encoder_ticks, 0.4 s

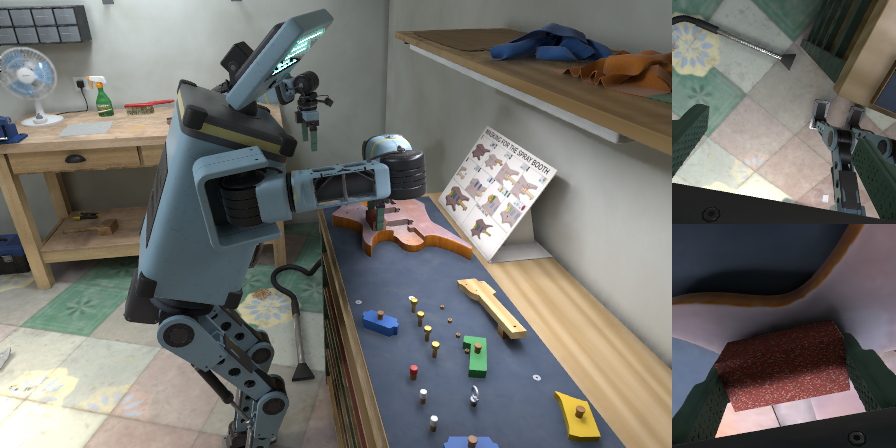R joints 119 14 -101 98 94 -80 -90, 451 -9 73, 1 0 -100, 12 99 0, 79. L joints 137 83 -98 121 -80 101 -142, 374 414 191, 1 0 -100, -2 -100 0, 110. Torso joints 434. Base. Camera -54 -1164 711, 28 84 -46, 95 -32 -2
3400,2209,900,3164,3112,1140,1022,79,3610,2996,927,3426,1137,3197,427,110,434,0,0,2048

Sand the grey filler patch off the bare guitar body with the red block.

3380,2080,907,3030,3119,1136,1015,69,3610,2994,927,3426,1137,3197,430,110,434,0,0,2048
